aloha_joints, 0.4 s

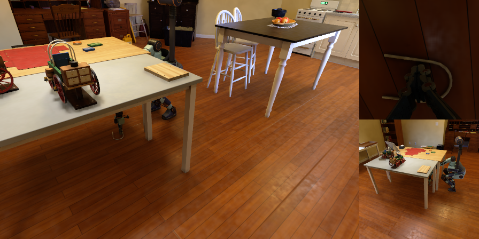R joints -11 115 -3 39 7 23 6, 528 90 27, 5 1 -100, -1 100 1, 0. Torso joints 18. Base. Camera 1251 1767 1320, -56 -63 -54, -76 65 3
[-0.199, 2.012, -0.050, 0.685, 0.121, 0.398, 0.097, 0.00, 0.018, 0.000, 0.000, 0.000]

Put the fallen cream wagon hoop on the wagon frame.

[-0.186, 1.990, 0.004, 0.714, -0.001, 0.397, -0.185, 0.12, 0.018, 0.000, 0.000, 0.000]
